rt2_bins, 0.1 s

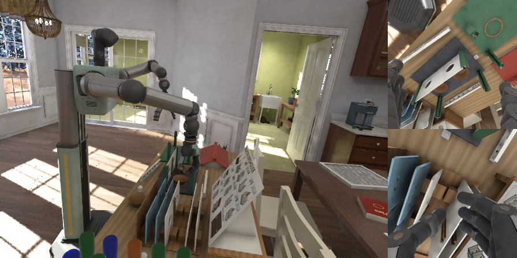R 587 -391 221, 3 -2 -100, 95 30 2, 16, tips 0 -18 145, 23 16 147, 0 16 147, -23 16 147. L 454 138 361, 9 -13 -99, 86 51 1, 126, tips 0 76 145, 23 -74 147, 0 -74 147, -23 -74 147. Base. Camera 461 -1363 709, 13 95 -27, 99 -11 9

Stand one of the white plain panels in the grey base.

0 131 110 127 129 126 101 223 128 128 128 128 128 128 128 128 128 128 128 128 128 128 128 128 128 128 0 128 128 128 128 128 128 128 128 128 128 128 128 128 128 128
